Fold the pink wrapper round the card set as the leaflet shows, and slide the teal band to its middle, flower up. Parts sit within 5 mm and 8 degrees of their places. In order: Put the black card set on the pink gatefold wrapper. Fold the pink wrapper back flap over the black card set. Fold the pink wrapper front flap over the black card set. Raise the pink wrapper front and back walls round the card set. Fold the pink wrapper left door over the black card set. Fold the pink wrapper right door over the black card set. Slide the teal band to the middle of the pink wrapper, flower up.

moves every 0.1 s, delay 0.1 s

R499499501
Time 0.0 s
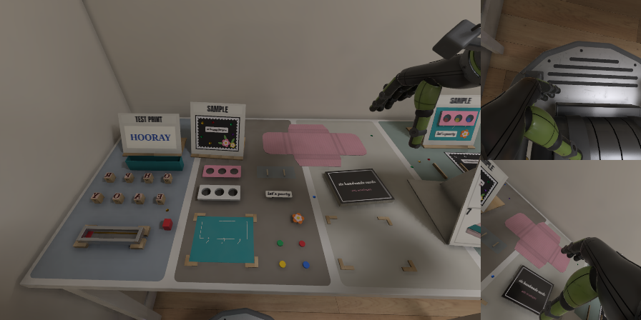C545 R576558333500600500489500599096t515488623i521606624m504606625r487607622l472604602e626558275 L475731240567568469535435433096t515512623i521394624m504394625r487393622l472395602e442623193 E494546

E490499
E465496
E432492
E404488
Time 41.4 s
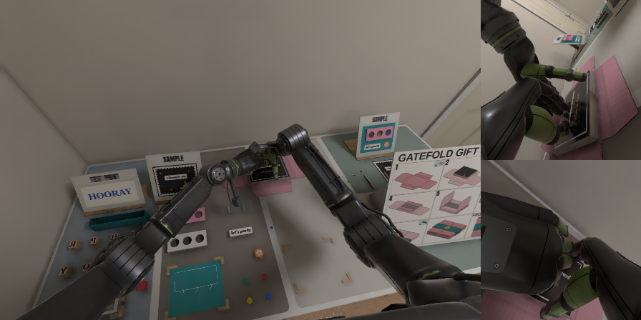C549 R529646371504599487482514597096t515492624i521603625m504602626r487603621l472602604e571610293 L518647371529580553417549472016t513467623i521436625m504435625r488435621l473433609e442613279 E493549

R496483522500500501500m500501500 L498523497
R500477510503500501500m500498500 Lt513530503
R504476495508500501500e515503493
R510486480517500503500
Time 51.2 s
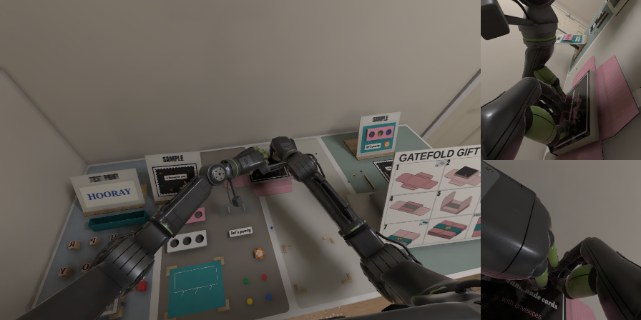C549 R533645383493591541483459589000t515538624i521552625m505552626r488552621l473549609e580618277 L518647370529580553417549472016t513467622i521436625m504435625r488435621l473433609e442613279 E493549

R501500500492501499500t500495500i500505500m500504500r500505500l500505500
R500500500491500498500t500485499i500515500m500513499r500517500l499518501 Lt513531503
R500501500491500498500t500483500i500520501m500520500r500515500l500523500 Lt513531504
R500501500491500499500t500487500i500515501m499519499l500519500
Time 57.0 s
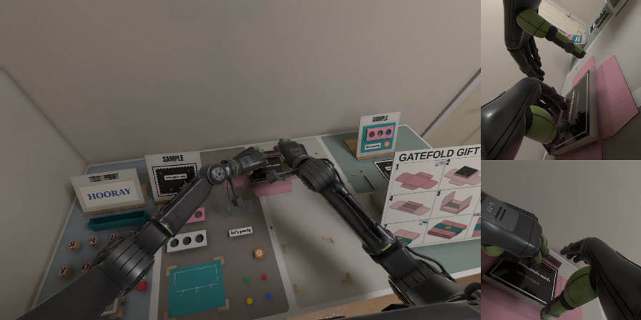C549 R535634363494593537483462591096t515491624i521602625m504603625r487602622l472602604e591617267 L518647371529580553417549472016t513466622i521436625m504435625r488435621l473433609e442613279 E493549

R502502490509500502500 Lt515531503
R502502491510500502500 Lt515532503
R503502491510500502500
R503502490510500502500
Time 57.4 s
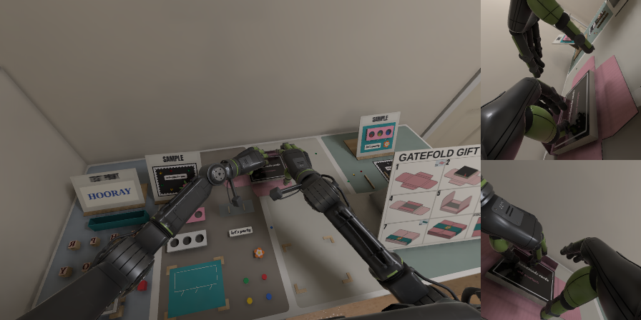C549 R536633358491586551485448584096t515491624i521602625m504603625r487602622l472602604e591620255 L518647371529580553417549472016t513466623i521436625m504435625r488435621l473433609e442613279 E493549

R502502490510500501500 Lt515533502
R501503491509500502500
R501508494507500502500 Lt515534502
R501513497504500501500
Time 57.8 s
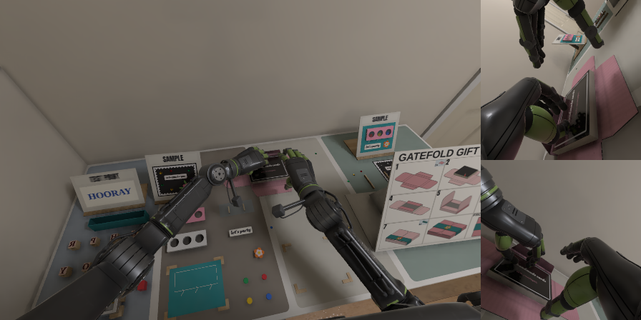C549 R537633353488576564486435575096t515491624i521602625m504603625r487602622l472602604e587623241 L518647371529580553417549472016t513466622i521436625m504435625r488435621l473433609e442613279 E493549

R501511500
Lt515533503
R500502502500500500500
hold
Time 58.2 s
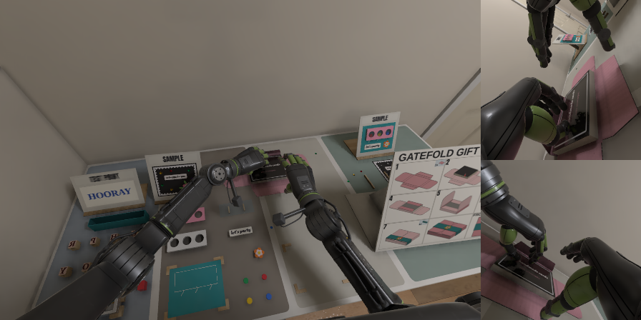C549 R537637352488574566487433573096t515491624i521602625m504603625r487602622l472602604e585624238 L518647371529580553417549472016t513467622i521436625m504435625r488435621l473433609e442613279 E493549

R500501502 Lt515532503
hold
R499504504
R499509505 Lt515531503
R498514506500500501500
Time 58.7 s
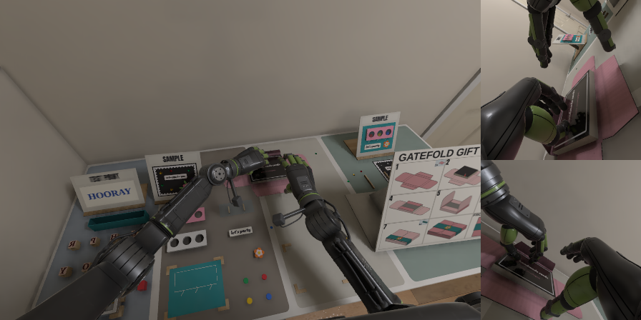C549 R537637353488574566487433573096t515491624i521602625m504603625r487602622l472602604e584624238 L518647371529580553417549472016t513467622i521436625m504435625r488435621l473433609e442613279 E493549

R498516507 Lt515531504
R499514507
R499510507 Lt515531504
R499508509
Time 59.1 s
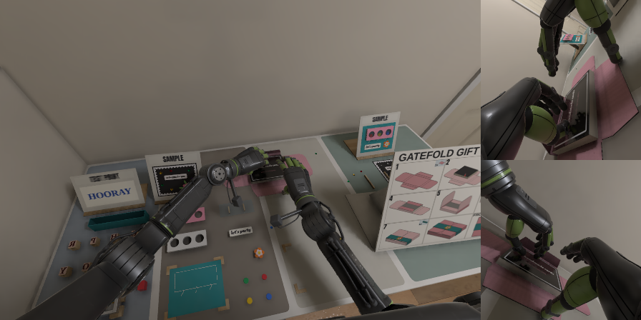C549 R536642355487574566487432573096t514491624i521602625m504603625r487602622l472602604e580626238 L518647371529580553417549472015t513466622i521436625m504435625r488435621l473433609e442613279 E493549

R500508512t501500500 Lt516532503
R500508512t502500500
R500509509 Lt516533502
R500509507 L499524498
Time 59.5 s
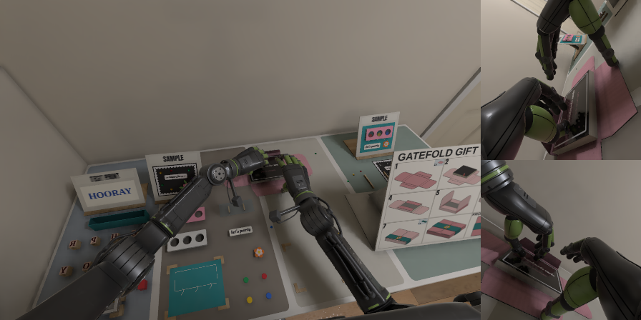C549 R536642358487575565487434574096t514488623i521602625m504603625r487602622l472602604e581626243 L518647371529579554417549472015t513466623i521436625m504435625r488435621l473433609e442613280 E493549

Rt502505502
R501509506t503506502 L498524497t516533503
Rt503507502 Lt516534503
hold
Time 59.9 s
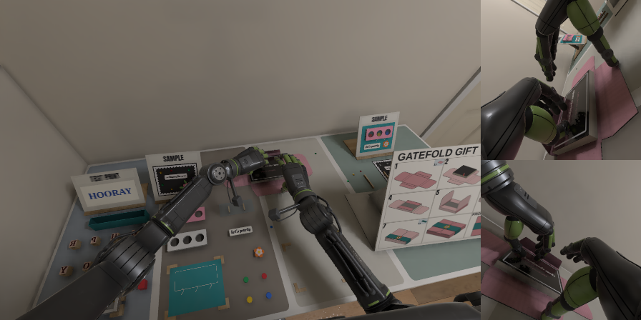C549 R535642358487576564487434574096t514488623i521602625m504603625r487602622l472602604e582625244 L518647372529579553417549472016t513466622i521436625m504435625r488435621l473433609e443613280 E493549

R501508506t503508503
R501507508t504509503 Lt516533503
R500505510
R500503510t503510503
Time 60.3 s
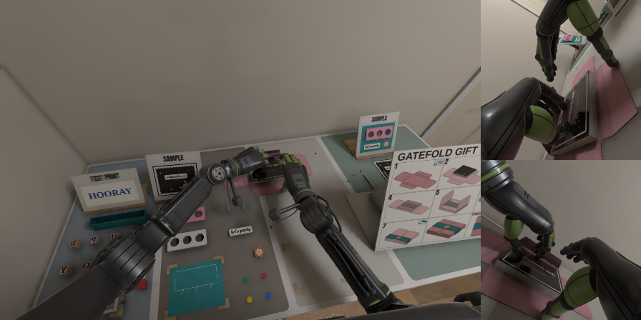C549 R536642359488576564487435575096t515487623i521602625m504603625r487602622l472602604e582625245 L518647372529579554417549472016t513467622i521436625m504435625r488435621l473433609e443613280 E493549

R500498509t503513504e496501500
R499493507t503515505
R499489506t502517505 Lt516534503
R499488504t503520506
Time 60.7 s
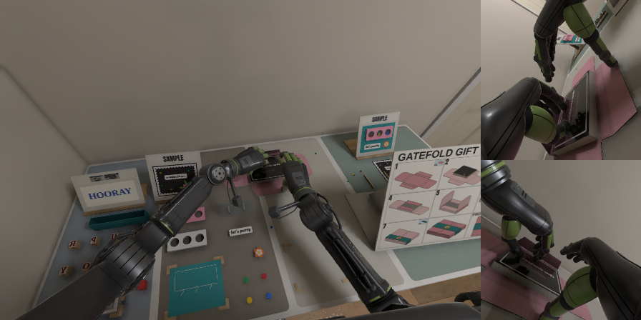C549 R536641359488576564487435575096t515484621i521602625m504603625r487602622l472602604e583625246 L518647371529580553417549472016t513466622i521436625m504435625r488435621l473433609e442613280 E493549

R499492503t503521506
R499497504t503521505
Rt503520505 Lt516534502
Lt516535502
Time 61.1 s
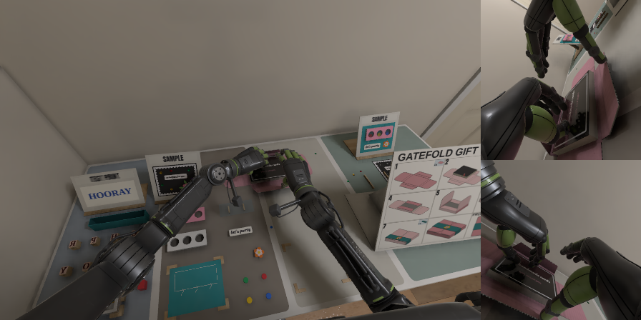C549 R536638359488575565487434574096t515489623i521602625m504603625r487602622l472602604e584624246 L518647371529579554417549472016t512466623i521436625m504435625r488435621l473433609e442613280 E493549

hold
R499501506t504518504
R499500508 Lt516536502
hold
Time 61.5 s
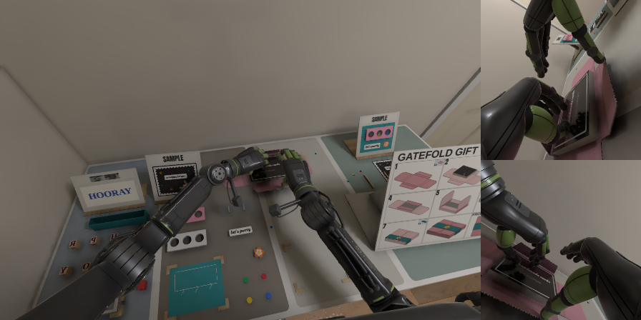C549 R536638359488575565487434574096t514490623i521602625m504603625r487602622l472602604e584624246 L518647371529579554417549472016t512467623i521436625m504435625r488435621l473433609e442613280 E493549

Rt504519503
Rt504518503
hold
R499503507 Lt517536502
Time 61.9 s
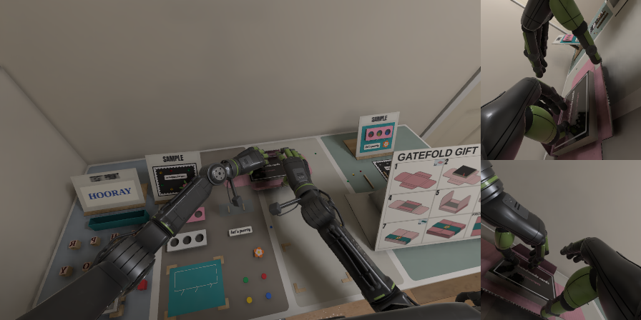C549 R535637359488575564487434574094t515493624i521602625m504603625r487602622l472602604e585624247 L518647372529579554417549472017t512467623i521436625m504435625r488435621l473433609e442613280 E493549

Rt504513502
hold
Rt504508502
Rt503501501
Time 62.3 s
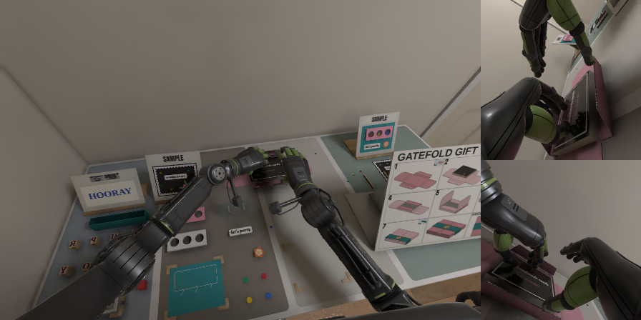C549 R535636360488575565486434574084t515503626i521602625m504603625r487602622l472602604e585624248 L518647372529579554417549472017t512467623i521436625m504435625r488435621l473433609e442613280 E493549

Rt502495500
Rt502491499
Rt500487498m500499500l500499500
R500502501t500485497i500499500 Lt516537501
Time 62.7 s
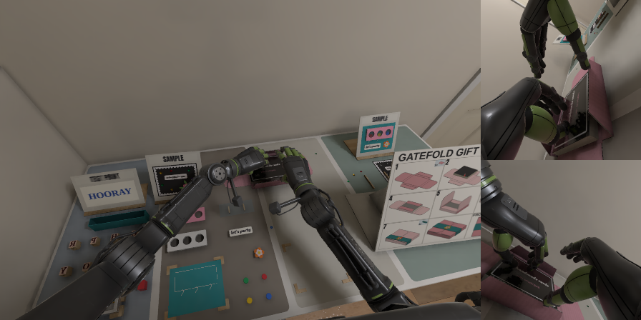C549 R535636360487574566487433573081t516506627i521602625m504603625r487602622l472602604e584624247 L519647371529579553417549472017t513467623i521436625m504435625r488435621l473433609e442613280 E493549

R500499501t499489497i500498500m501500500r500497500l500499501
R500493501t500499500i499497501m500498500l500499501
R500487501t499512502i499494501m500497500r500495500l500496502 Lt516537502
R500486500499500500500t500520502i499490502m500494500r500496500 Lt516536502
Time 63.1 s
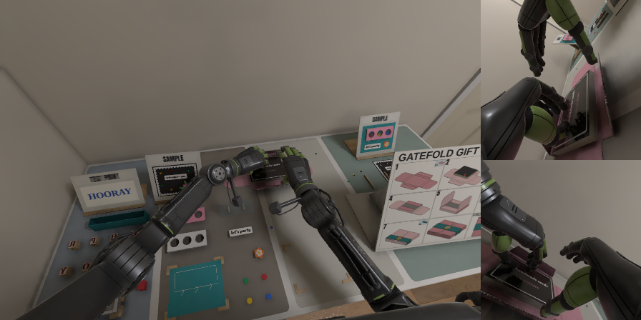C549 R535634359487574566487433573090t516496625i521600626m504601625r487600621l472600604e585624247 L518647371529579553417549472017t513468622i521436625m504435625r488435621l473433609e442613279 E493549

R501491500496500499500t500495499i500502499m500499500r500499500l501500500
R501497500494500499500t500500498i501494499m500489500r500488500l501500500 Lt517535503
R500501500492500498500t500498498m500488500r500488500 Lt517535503
R500504500490500498500t500504498i500492499r500488500l500493503 Lt517534503
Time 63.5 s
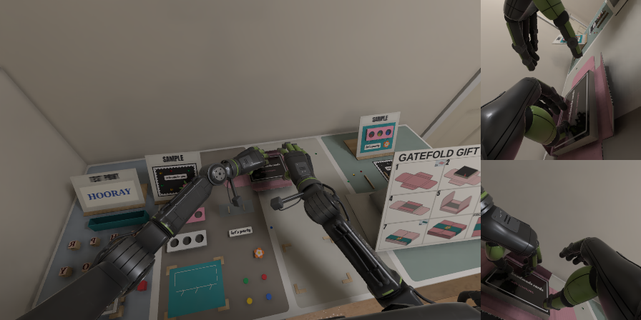C549 R536630358488577562487437576081t515501626i521596626m504597626r487595622l472599605e589622249 L518647371529579553417549472017t513467622i521436625m504435625r488435621l473433609e442613279 E493549

R501506500489500498500t500506499i500491499m500488500r500488500
R501506500489499498500t500509500i500490500m500488500r500488500l500496502 Lt517534503
R501506501490500498500t500511500i500488500m500488500r500488500l500488502 Lt517533503
R501506501490500498500t500510500i500488500m500488500r500495500l500485501
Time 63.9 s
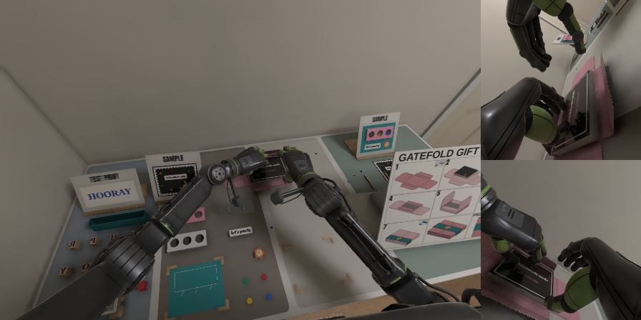C549 R536633357490586550485449585058t515509625i521583625m504580626r487578622l472592608e593619255 L518647371529579553417549472016t513467622i521436625m504435625r488435621l473433609e442613279 E493549

R501507501489500498500t500509500i500489500m500494500r500495500
R501507501489500498500t500510500i500494500m500495500r500497500l500490499
R501507500489500498500t500501500i500498500r500497500l500492500e504493515
R501506500489500498500t500507498i500495499m500496499l500494500
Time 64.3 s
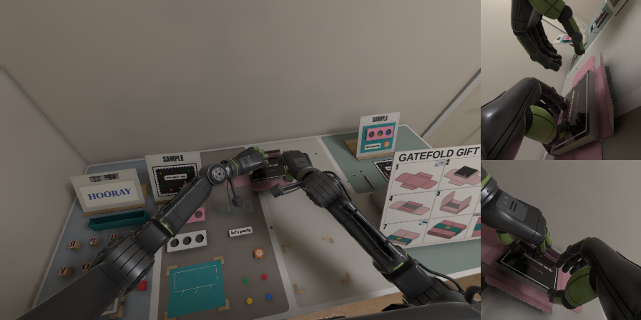C549 R537636356493593537483463591034t515521625i521570626m504570626r487570622l472577609e594617261 L518647371529580553417549472016t513466622i521436625m504435625r488435621l473433609e442613279 E493549

R501506501490500498500t500501500i500498500m500499500
R500507501490500498500t500509498i500496499m500498499
R501507501489500498500t500499500i500502500m500501500
R501506501489500498500t499500500
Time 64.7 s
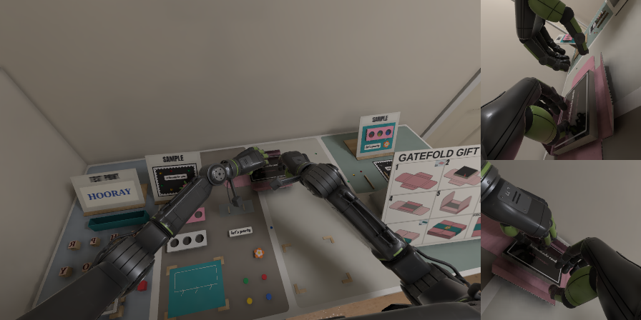C549 R537639354497598520482479596024t515527624i521566625m504567625r487569622l472571609e594615268 L518647371529580553417549472016t513466622i521436625m504435625r488435621l473433609e442613279 E493549

R501506501490500498500t500498501
R501507501490500498500
R501506501491500499500m500501500
R500505501493500499500
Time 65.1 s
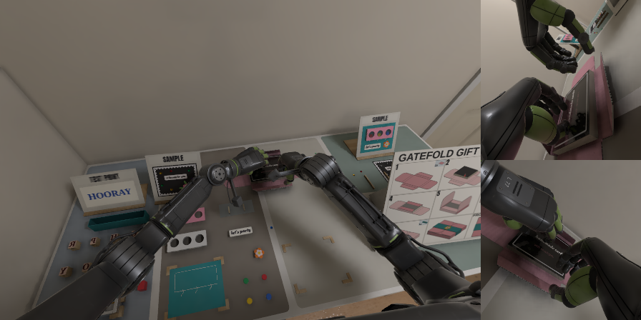C549 R538641353499600507482493598028t515525624i521568625m504568625r487569622l472571609e593614272 L518647371529580553417549472016t513466622i521436625m504435625r488435621l473433609e442613279 E493549

R500503501496500499500 Lt517533503
hold
R501501502499500500500
hold
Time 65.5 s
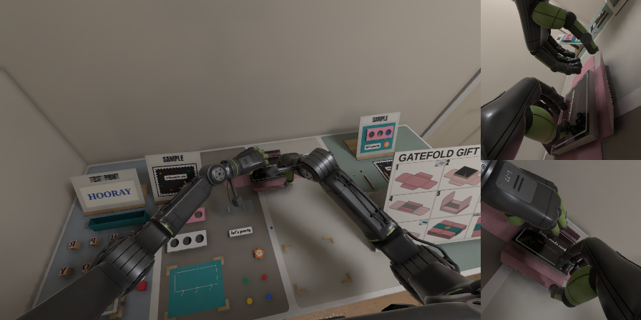C549 R538642353500600501482499598028t515525624i521568625m504568625r487569622l472571609e592613274 L518647371529580553417549472016t513466622i521436625m504435625r488435621l473433609e442613279 E493549

hold
R500502501t500499500l500501500
R499504500t500498500i500502500m500502500r500502500l500502500
R499508499
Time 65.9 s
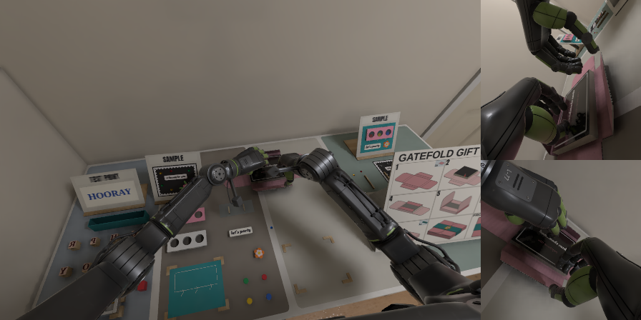C549 R538643352500600500482500598028t515525624i521568625m504569625r487569622l472571609e592613274 L518647371529580553417549472016t513466622i521436625m504435625r488435621l473433609e442613279 E493549

R499511499r500501500
R499513499
R500514500
R500512501
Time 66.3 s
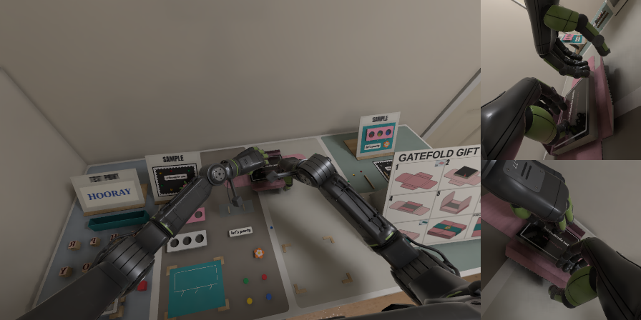C549 R538647351500600500482500598032t515524624i521570625m504570625r487571622l472573609e592614272 L518647371529580553417549472016t513466622i521436625m504435625r488435621l473433609e442613279 E493549

R500508502
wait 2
R500501502
hold
Rt500505500i500496500m500495500r500495500l500495500
hold
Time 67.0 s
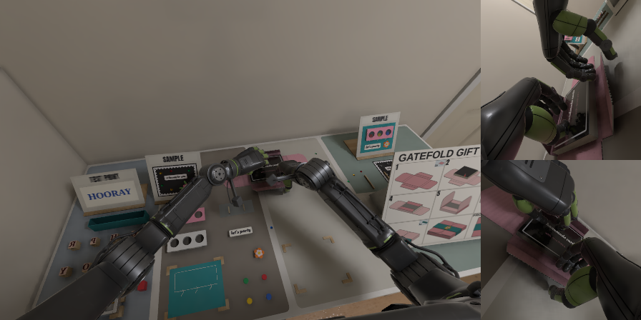C549 R538649351500600500482500598032t515524624i521570625m504570625r487571622l472573609e592615271 L518647371529580553417549472016t513466622i521436625m504435625r488435621l473433609e442613279 E493549

Rt500505500r500495500l500495500
Rt500504500i500496500m500495500r500495500l500495500
Rt500504500i500496500m500495500r500495500l500495500
Rt500504500i500496500r500495500l500495500
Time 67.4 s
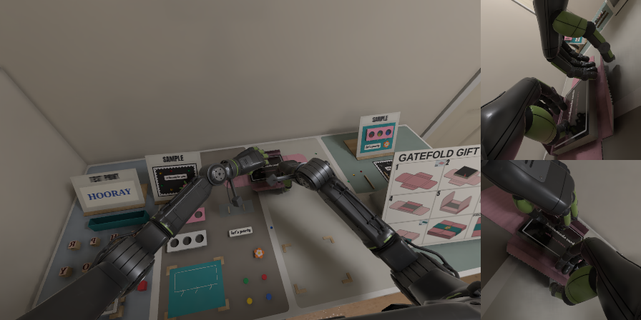C549 R538649351500600500482500598021t515529624i521566625m504565625r487565622l472567609e592615271 L518647371529580553417549472016t513466622i521436625m504435625r488435621l473433609e442613279 E493549

Rt500504500i500496500m500495500r500495500l500495500
Rt500499500i500496500m500495500r500495500l500495500
Ri500496500m500495500r500495500l501495500
Ri500496500m500495500r500495500l501495500
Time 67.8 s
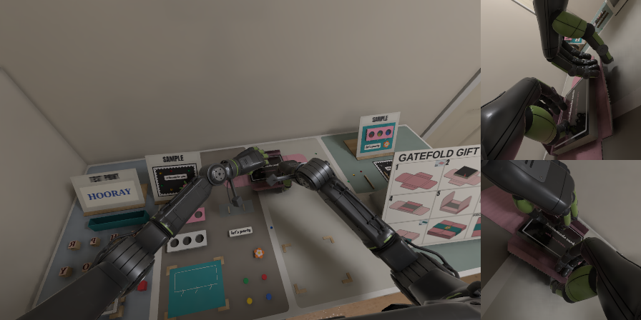C549 R538649351500600500482500598012t515532625i521561625m504559625r487558622l472560609e592615271 L518647371529580553417549472016t513466622i521436625m504435625r488435621l473433609e442613279 E493549

Ri500496500m500495500r500495500l500495500
Ri500496500m500499500r500496500l500496500
Ri500495500m500501499
Ri500495500m500501499
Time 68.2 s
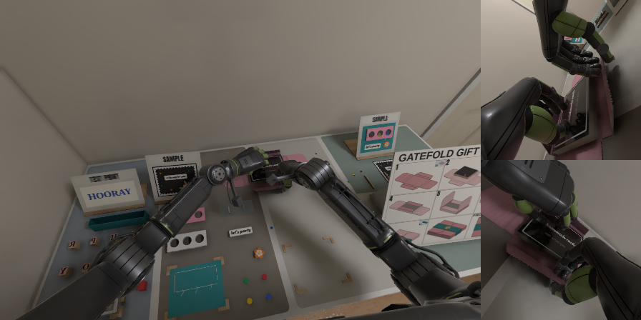C549 R538649351500600500482500598011t515529625i521556625m504555626r487552622l472554609e592615271 L518647371529580553417549472016t513466622i521436625m504435625r488435621l473433609e442613279 E493549

Rt500503500m500499500
Rt500511497i500497498m500497499r500498500l500498500
Rt501519494i499494496m500495498
Rt502523492i499491495m501493497
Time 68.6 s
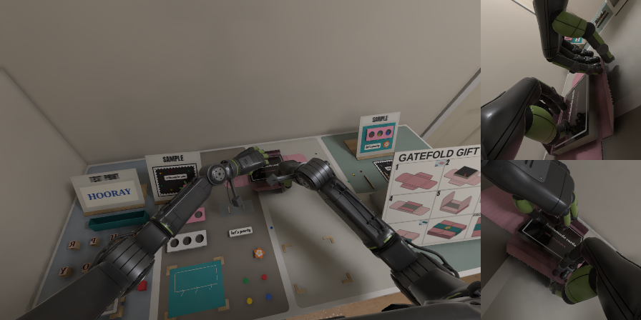C549 R538649351500600500482500598008t515531625i521553626m504555625r487551622l472553609e592615271 L518647371529580553417549472016t513466622i521436625m504435625r488435621l473433609e442613279 E493549

Rt502520493r501495498
Rt502517494i499492497m501493497r501493497
Ri499491497m500493497
Rm500493497l500499500
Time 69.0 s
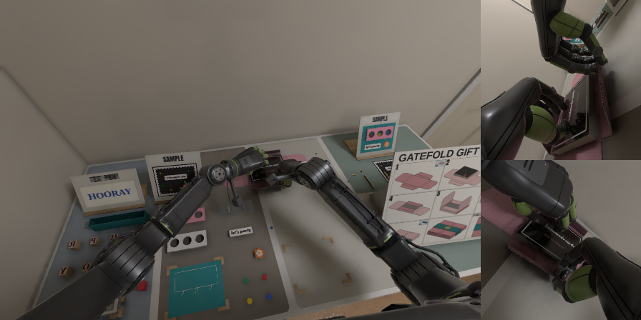C549 R538649352500600501481499598001t515537623i520551624m504554625r487551622l472551609e592615271 L518647371529580553417549472016t513466622i521436625m504435625r488435621l473433609e442613279 E493549

Rm500493497r502492496
hold
R500504501
R500503502
R500501504496500499500
R499499506495500499500
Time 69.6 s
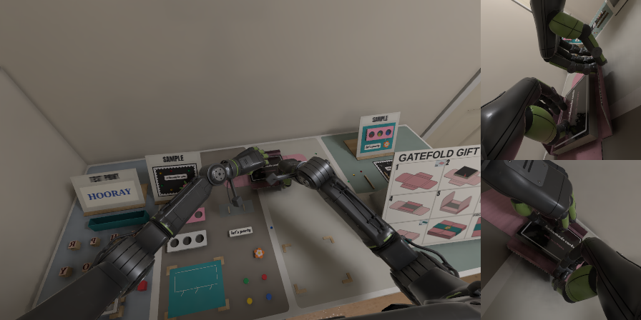C549 R538648352500600501481499598000t515537623i520551624m504553625r487550622l472550609e592614273 L518647371529580553417549472016t513466622i521436625m504435625r488435621l473433609e442613279 E493549

R499498509495501499500
R499497510496501500500 Lt516533503
R499496510495501499500t502516494i500491496r501495497l500499500
R498495511495500499500i500492497m500496499
